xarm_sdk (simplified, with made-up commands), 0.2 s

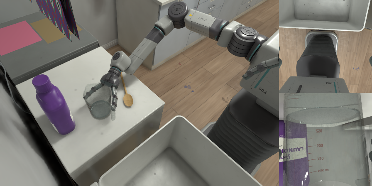R 665 -541 74, 85 40 -34, -43 90 0, 126, tips 0 -75 146, 12 74 147, -12 74 147. L 413 -40 436, 0 0 -100, 0 -100 0, 126, tips 0 75 145, 12 -74 147, -12 -74 147. Camera 887 -42 805, -43 -45 -78, -76 65 4
right.set_servo_cartesian([665.2, -540.5, 74.3, 179.2, 69.9, -155.5])
right.set_gripper_position(850)
right.move_thumb(0.0, -75.0, 145.5)
right.move_index(11.5, 73.7, 146.7)
right.move_middle(-11.5, 73.7, 146.7)
left.set_servo_cartesian([413.1, -40.1, 436.1, -179.9, 0.1, 0.0])
left.set_gripper_position(850)
left.move_thumb(0.0, 75.1, 145.4)
left.move_index(11.5, -74.0, 146.6)
left.move_middle(-11.5, -74.1, 146.5)

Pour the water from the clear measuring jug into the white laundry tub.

right.set_servo_cartesian([668.1, -540.4, 73.9, 179.5, 69.9, -155.5])
right.move_thumb(0.0, -74.9, 145.6)
right.move_index(11.5, 73.6, 146.8)
left.set_servo_cartesian([413.1, -40.0, 436.0, -180.0, 0.1, 0.0])
